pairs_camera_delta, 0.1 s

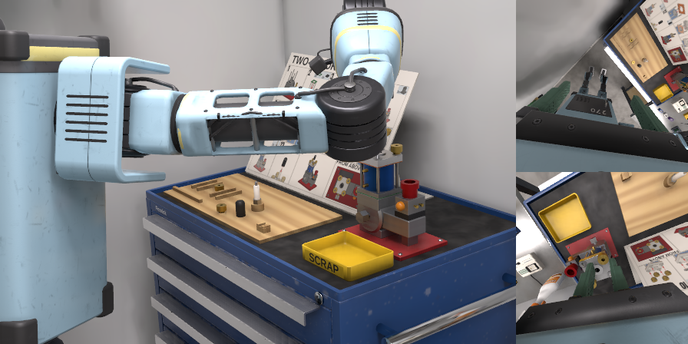R 191 -65 1440, 5 96 29, -40 -25 88, 27. L -300 -371 1547, 6 95 30, 93 6 -37, 110. Base. Camera 558, -6 -95 -29

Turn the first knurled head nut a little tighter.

R: position x=+24 y=+0 z=-5 rotation rx=-0.1 ry=+1.6 rz=+0.0 | L: position x=+0 y=+0 z=+0 | base forward=+0 left=+0 turn_left=+0.0
